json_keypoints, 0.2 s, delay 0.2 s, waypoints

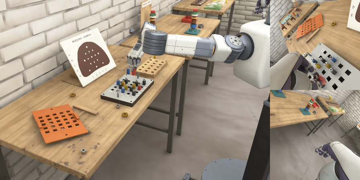R 397 -340 328, 0 0 -100, 88 -48 0, 96, tips 15 -12 123, 21 106 124, 4 106 125, -13 107 122, -28 104 102. L 443 509 117, 1 -1 -100, 39 -92 1, 3, tips 15 -33 125, 16 -57 126, 7 -45 63, -10 -43 56, -22 -41 51. Base. Camera -732 1107 726, 77 -40 -49, -46 -89 0
{"right": {"points": [397.1, -340.1, 447.8, 346.5, -312.5, 327.7, 448.5, -367.7, 328.0], "thumb": [14.9, -12.0, 123.1], "index": [21.1, 105.6, 124.2], "middle": [3.9, 106.3, 125.3], "ring": [-12.5, 106.7, 121.6], "little": [-28.1, 104.4, 102.2]}, "left": {"points": [442.2, 510.1, 237.0, 447.4, 498.7, 117.1, 438.4, 519.8, 116.9], "thumb": [15.2, -33.3, 124.5], "index": [15.8, -57.3, 126.1], "middle": [6.8, -44.9, 62.7], "ring": [-10.0, -43.3, 55.8], "little": [-21.7, -41.5, 51.2]}, "base": [0.0, 0.0, 0.000]}

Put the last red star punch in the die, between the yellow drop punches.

{"right": {"points": [396.6, -340.9, 448.4, 345.9, -313.4, 328.3, 447.9, -368.6, 328.6]}, "left": {"points": [417.3, 551.4, 195.0, 423.4, 543.6, 75.0, 411.4, 559.5, 75.0], "thumb": [16.7, -43.6, 121.5], "index": [17.7, -45.8, 122.2], "middle": [6.7, -44.9, 62.5], "ring": [-10.1, -43.6, 55.6], "little": [-21.0, -40.7, 51.8]}, "base": [0.1, 0.1, 0.000]}
